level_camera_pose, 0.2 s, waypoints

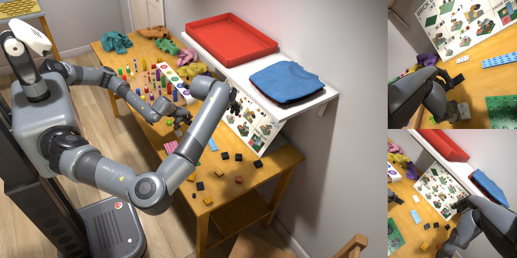R 97 706 743, -1 100 0, 73 0 68, 96, tips 17 -13 122, 29 106 123, 6 107 125, -18 107 121. L -52 991 974, 0 100 0, -64 0 -76, 16, tips 17 -23 107, 26 -66 109, 6 -44 75, -13 -40 67. Base. Camera 1045, 0 72 69, 100 -1 0
R524677436499600500573500568096t500500500i500500500m500500500r500500500 L487748494500600500436500424016t500500500i500500500m500500500r500500500 B500500500

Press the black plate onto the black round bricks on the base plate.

L494754510500600501451501413013t500499499i500503499m500500499
